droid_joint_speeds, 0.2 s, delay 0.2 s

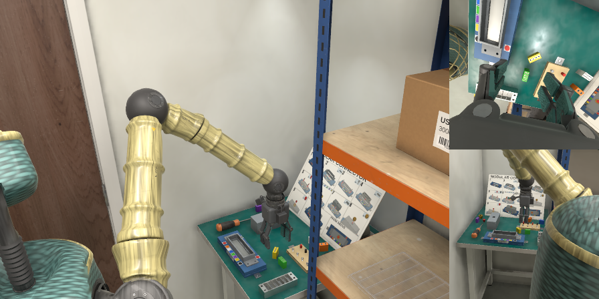R joints 132 -1 -55 115 55 -48 73, 519 -617 112, 0 0 -100, 34 -94 0, 70. Torso joints 562. Camera -612 -377 1009, 90 -6 -43, -10 -99 -6

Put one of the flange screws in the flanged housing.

[-0.02, 0.36, -0.16, -0.17, -0.07, 0.02, -0.22, 0.37, 0.000]
